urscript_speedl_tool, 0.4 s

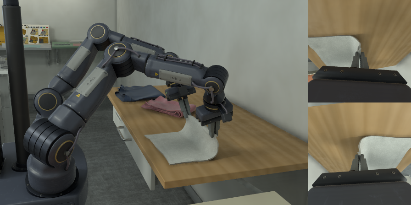R 214 396 1006, 12 91 40, -92 25 -29, 4. L 144 397 1199, 32 91 -25, 92 -25 29, 4. Base. Camera 1354, 1 28 96, 100 -3 0

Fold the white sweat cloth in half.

speedl(in_tool([-0.014, 0.077, -0.042, 0.36, 0.00, -0.13]), a=5) # right
rq_move(245) # right
speedl(in_tool([-0.017, -0.077, -0.041, -0.36, -0.01, 0.13]), a=5) # left
rq_move(250) # left
set_base([0.000, 0.000, 0.000])
